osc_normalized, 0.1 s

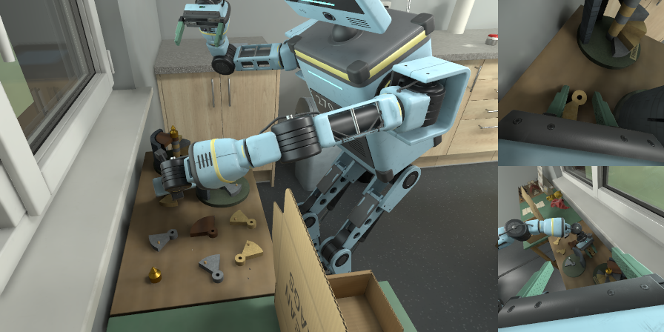R 488 -208 408, 46 67 -58, 82 -57 0, 110. L 648 -49 17, -2 -69 -73, -100 3 1, 44. Base. Camera 752 765 639, -34 -76 -56, -91 41 0

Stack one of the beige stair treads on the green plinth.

[0.000, 0.000, 0.000, 0.000, 0.000, 0.000, -1.00, 0.001, 0.002, -0.001, 0.000, 0.000, 0.000, 0.92, 0.000, 0.000, 0.000]
